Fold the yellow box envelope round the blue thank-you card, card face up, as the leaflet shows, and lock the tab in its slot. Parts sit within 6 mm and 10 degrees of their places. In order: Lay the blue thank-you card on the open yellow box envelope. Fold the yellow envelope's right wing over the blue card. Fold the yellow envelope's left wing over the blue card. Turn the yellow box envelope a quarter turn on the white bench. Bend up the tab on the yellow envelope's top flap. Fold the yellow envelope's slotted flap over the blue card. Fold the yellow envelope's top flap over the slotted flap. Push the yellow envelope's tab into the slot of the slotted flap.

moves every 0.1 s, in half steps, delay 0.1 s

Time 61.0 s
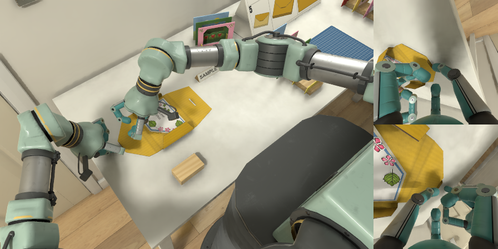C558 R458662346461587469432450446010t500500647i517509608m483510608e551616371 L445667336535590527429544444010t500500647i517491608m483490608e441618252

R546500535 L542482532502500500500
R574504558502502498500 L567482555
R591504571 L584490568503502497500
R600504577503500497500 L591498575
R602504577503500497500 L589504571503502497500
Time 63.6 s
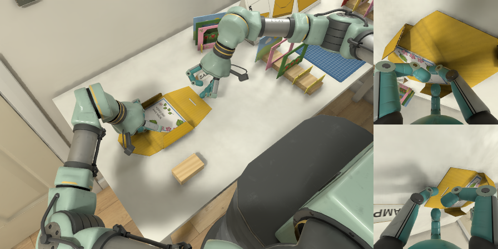C558 R510669386465590474428456445011t500497648i517509608m483510608e600617394 L468670355538588529430548447014t500493643i517491608m483490608e448626268

R490464492t500504497 Lt500529513
R487460488t500505497 Lt500530513
R483460485t500506497 Lt500531513
R480462484t500507497 Lt500531512
R475466481t500508496 Lt500532512
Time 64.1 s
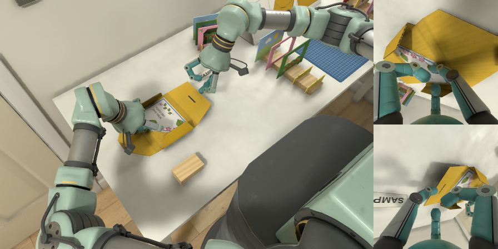C558 R508661385465590474428457446012t500496648i517509608m483510608e598613396 L469670356538588530430548447013t500495644i517491608m483490608e447625268

R473468477t500509496 Lt500533512
R468472474t500509495 Lt500533512
R468476474 Lt500534512
R470480476
R471484478t500499501 Lt500535512
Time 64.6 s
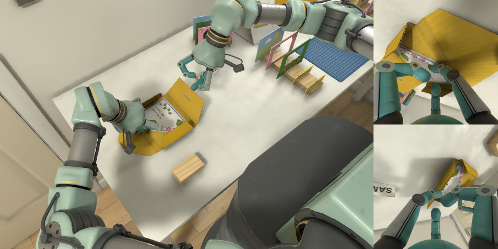C558 R502654380465590474429456445014t500506643i517509608m483510608e592610396 L469670356538588530430548447012t500496644i517491608m483490608e448625268

R473488477 Lt500536512
R473492479t500497502
R473496479t500496503 Lt500537512
R470504476t500495503
R466512473t500494504
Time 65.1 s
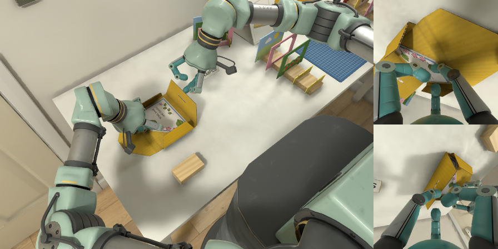C558 R496653376465590473429456445012t500503645i517509608m483510608e586610394 L469669356538588530430548447011t500497645i517491608m483490608e448625268

R468522476t500495503
R475530481
R490538492
R504546501
R517556513
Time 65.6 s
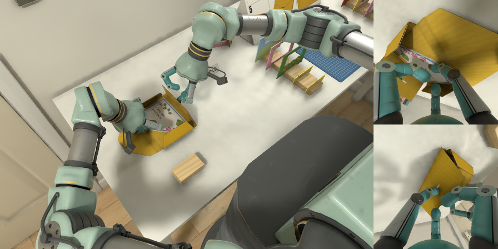C558 R492660372465590473429456445011t500498648i517509608m483510608e582614391 L469669356538588530430548447011t500497645i517491608m483490608e448625268

R522560518 Lt500537512
R517550513t500501499
R505532505
R495514497
R490504492t500501500 Lt500537512
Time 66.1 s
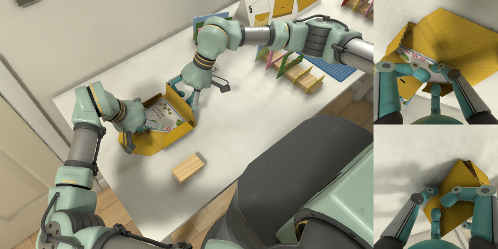C558 R495670375465590473429456445010t500499647i517509608m483510608e586619390 L469669356538588530430548447011t500498645i517491608m483490608e448625268

R490496492
R492492493i500500501
R492488493 Lt500538512
R492488493t500502498i499501501
R492486493t500503498
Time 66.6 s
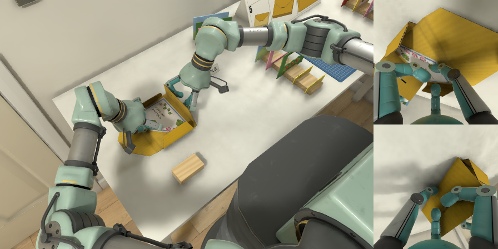C558 R494669374465590474428456446012t500497649i517509609m483510608e584619390 L469669356538588530430548447011t500498645i517491608m483490608e448625268

R492486493t500505497
R492488493t500506497
Rt500507496
Rt500508496i500500499
Rt500509496 Lt500539512
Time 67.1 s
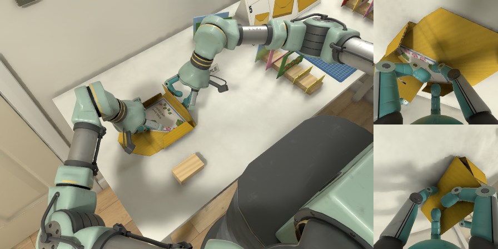C558 R494667374465590474428457446012t500496648i516510609m483510608e584618390 L469669356538588530430548447011t500498645i517491608m483490608e448625268

Rt500509495
Rt500509495
hold
hold
Rt500507496
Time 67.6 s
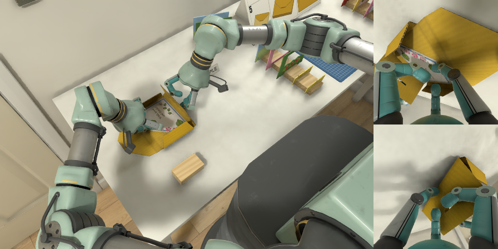C558 R494667374465590474428457446009t500500647i516510608m483510608e584618390 L469669356538588530430548447011t500498645i517491608m483490608e448625268

hold
hold
hold
hold
hold
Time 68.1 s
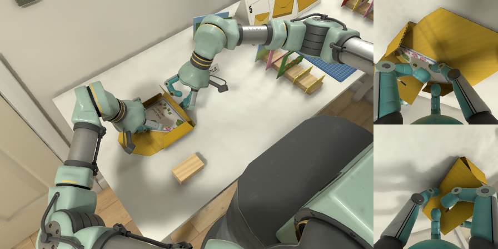C558 R494667373465590474428457445010t500501646i516510608m483510608e584618390 L469669356538588530430548447011t500498645i517491608m483490608e448625268

hold
R500500500t500505497
R505504503
R498504498
R488500490
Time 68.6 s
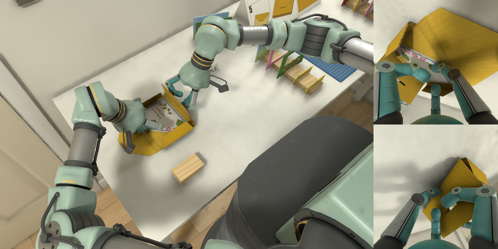C558 R494668374465590474428456446011t500503645i516510608m483510608e585618390 L469669356538588530430548447011t500498645i517491608m483490608e448625268

R478498484t500502499
R475500481
R478502484t500501500 Lt500538512
R485502489t500499501
R497494497
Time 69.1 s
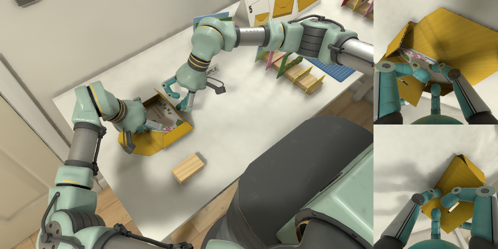C558 R491667372465590474428456446012t500503645i516510608m483510608e581618389 L469669356538588530430548447010t500499645i517491608m483490608e448625269

R502484502t500498501 Lt500537512
R498468498
R488454490t500499500
R475452479t500503499
R466464473t500506497 Lt500539512
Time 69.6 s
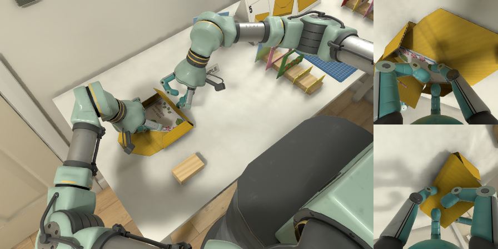C558 R490661371465590474428457445014t500493650i516510608m483510608e580615390 L468669356538588530430548447012t500497645i517491608m483490608e447625268

R466488473t500508496
R468510476 Lt500539512
R475522479 Lt500538512
R480528482t500519492
R487528486t500523490 Lt500534511
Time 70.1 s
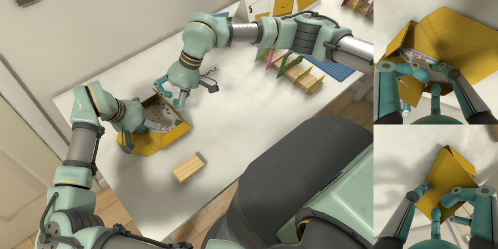C558 R486663368466591475427458446021t500482654i516510608m483510608e575615388 L468668356537588530430548447011t500502646i517491608m483490608e447625268

R492528490t500525490i501500501
R499526494497498505500t500525488 Lt500531510
R502518498495498505500t500522489 L512528499t500529510
R501512496493498508500t500521488 L525492511
R499508494t500520488 L537456519t500528509
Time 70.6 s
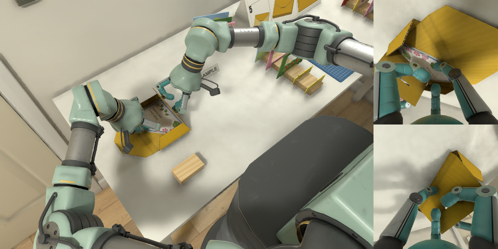C558 R488666370465590473428456446011t500498647i517510608m483510608e578618388 L468667356537588529430547446014t500506649i517491608m483490608e447624269

R496504493t500519489 L534456517t500524507
R499498494498500502500t500514491 L522474508t500517503
Lt500502501
Rt500502498 Lt500496500
Rt500500499 Lt500492499
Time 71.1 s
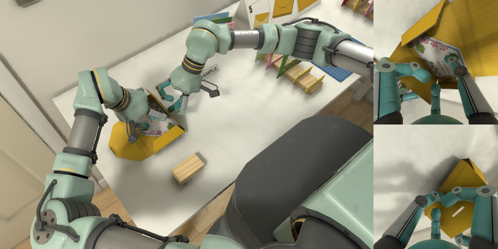C558 R487667369463589472429454446020t500515638i517510608m483510608e579619388 L472662358537589528430546446028t500528656i517491608m483490608e447621272

Rt500498501 Lt500488497
Rt500497502 Lt500484495
Rt500496503 Lt500483494
Rt500495503 Lt500486494
Rt500494504 Lt500490495
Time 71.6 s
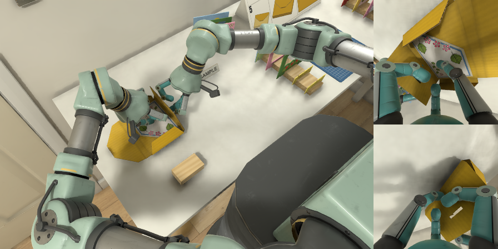C558 R487667369463588472429453447016t500510641i517510608m483510608e579619388 L472662358537588528430547446013t500505650i517491608m483490608e447622272

Rt500491505
Rt500492505 L500496498
L488494492
L474490485
L464492475
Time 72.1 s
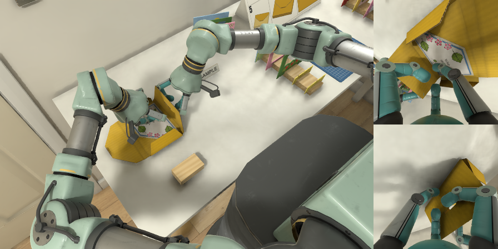C558 R487667369463589472429453447010t500500647i517510608m483510608e579619388 L470661357537588528430547446010t500500647i517491608m483490608e446621271

L461498469
L465508469e495506475
L472514473
L482516483
L492512493
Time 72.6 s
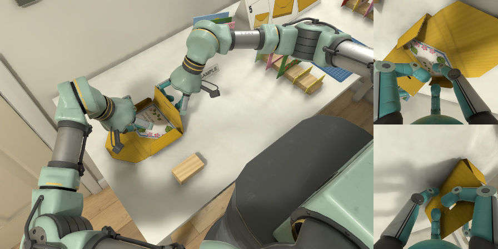C558 R487667369463589472429454447010t500500647i517510608m483510608e579619388 L462663351537588528430547446010t500500647i517491608m483490608e444621265

hold
hold
hold
L499490494497500505500
L494484489492500512500
L486476484486500519500
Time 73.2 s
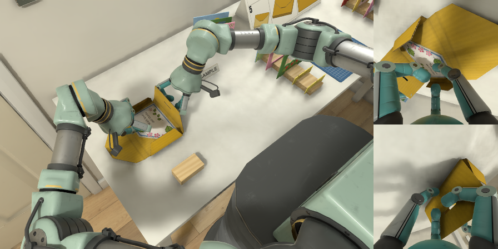C558 R487667369463589472429454447010t500500647i517510608m483510608e579619388 L462664351536589528429545446010t500500647i517491608m483490608e444620265

L484474481482500522500
L482470481481500525500
L484472481481500525500
L486476483482500522500
L489480486487500517500
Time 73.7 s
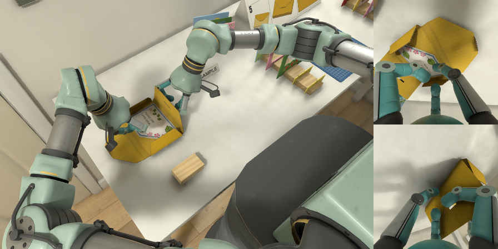C558 R487667369463589472429453447010t500500647i517510608m483510608e579619388 L457659347519597515423525441010t500500647i517491608m483490608e441610268

L494486491492500510500
hold
hold
hold
Li494503502m506504502
hold
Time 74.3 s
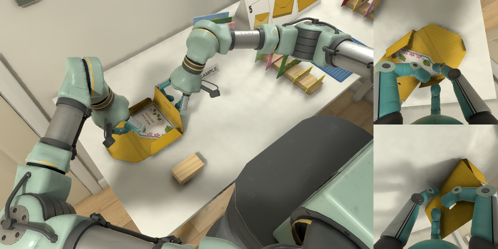C558 R487667369463589472429453447010t500500647i517510608m483510608e579619388 L455657345514599510422517440009t500500647i516491609m484490608e441608269

Li501499506m499499505
Li509495508m491495508
Li509495508m491495508
Li508496507m492496507
Li505497506m495497506
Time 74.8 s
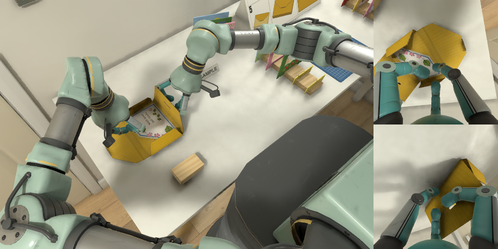C558 R487667369463589472429453447010t500500647i517510608m483510608e579619388 L455657345514598511422517440015t500500647i520488618m480489618e441608269

Li504498505m496497505
Li504498505m497498505
Li504498505m497498505
Li503498505m497498505
Li503498505m497498505
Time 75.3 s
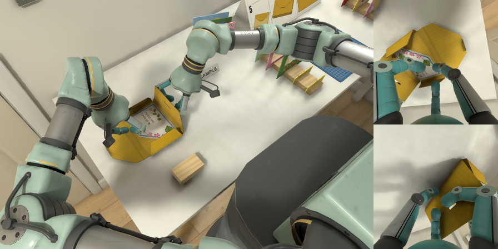C558 R487667369463589472429453447010t500500647i517510608m483510608e579619388 L455657345514598511422517440025t500500647i527485627m474485626e441608269

Li503498504m496498504
Li504498504m496498504
Li504498504m496498504
Li504498504m496498504
Li504498504m496498504
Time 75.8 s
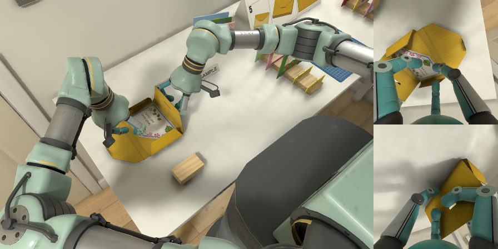C558 R487667369463589472429453447010t500500647i517510608m483510608e579619388 L455657345514598511422517440034t500500647i533481634m468481634e441608269

Li504497504m496498504
Li504497503m496498504
Li504497503m496497503
Li505498503m495497503
R502496500 Li505498503m495497503
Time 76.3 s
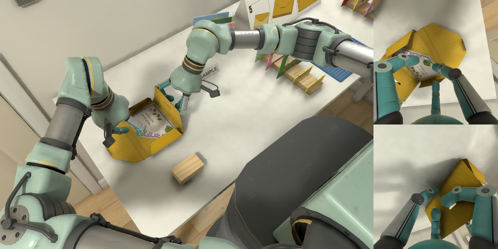C558 R487667369463589472429453447010t500500647i517510608m483510608e579619388 L455657345514598511422517440045t500500647i539477640m461477640e441608269

R502490502502500498500 Li505498503m495497503
R503482503503500495500 Li505497503m495497503
R502476502505500495500 Li505497502m495497502
R502472500 Li505497502m495497502
R499472494 Li505497502m495497502
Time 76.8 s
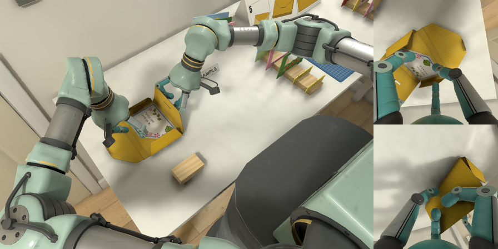C558 R487664369465590474428457446010t500500647i517510608m483510608e578616389 L455657345514598511422517440057t500500646i547473644m453473644e441608269

R494472493 Li505497502m495497502
R489474488 Li505497501m495497501
R487478486 Li505497501m495497501
R490484490 Li505497501m495497501
Li505497501m495497501
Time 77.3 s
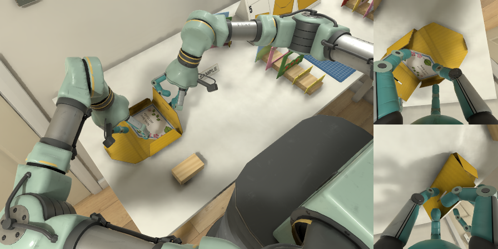C558 R485659367465590474428457446010t500500647i517510608m483510608e575613389 L455657345514598511422517440070t500500646i556468646m445468646e441608269

Li505497500m495497501
Li505496500m495497500
Li505496500m494497500
Li505497500m494497500
Li505497500m494497499
Li505497499m494497499
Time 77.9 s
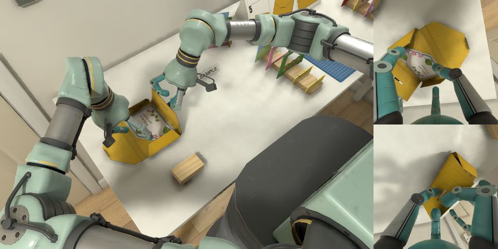C558 R484659367465590474428457446010t500500647i517510608m483510608e575613389 L455657345514598511422517440084t500500646i565462647m435462647e441608269

Li506497499m494496499
Li506497499m495497499
Li505497499m495497498
L502498500i505497498m496497498
L500504498500502500500
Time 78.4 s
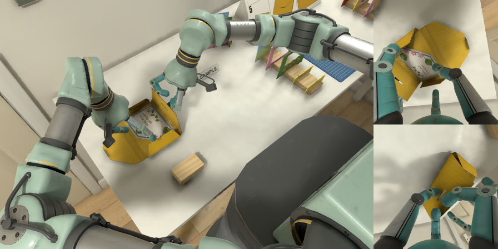C558 R484659367465590474428457446010t500500647i517510608m483510608e575613389 L455657345514598511422517440097t500500646i573458645m426458645e441608269

L497510497i502499499
L497514497m499500500
L500512498
hold
L504502499
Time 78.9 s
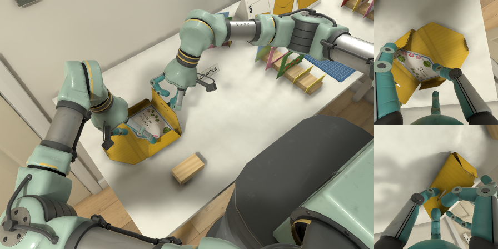C558 R484659367465590474428457446010t500500647i517510608m483510608e575613389 L454660345514598510421517441101t500500646i576456644m424456644e441609269

hold
hold
hold
L502504500
L502512500
L502520500
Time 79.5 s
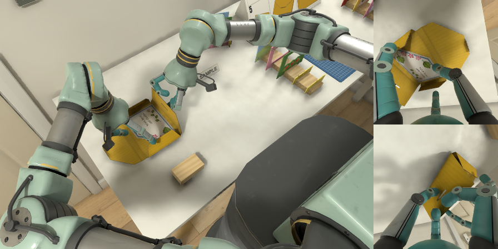C558 R484659367465590474428457446010t500500647i517510608m483510608e575613389 L454661345514598510421517441101t500500646i576456644m424456644e441610269

L502522500
L502520500
L502520500
L502518500
L502514500
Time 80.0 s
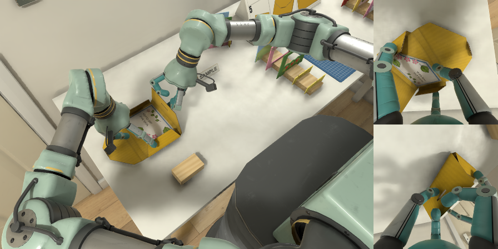C558 R484659367465590474428457446010t500500647i517510608m483510608e575613389 L454666345514598510421517441101t500500646i576456644m424456644e442613269

L502508500
L504504499
L504502499m501500501
Li500500501
Lm502500501
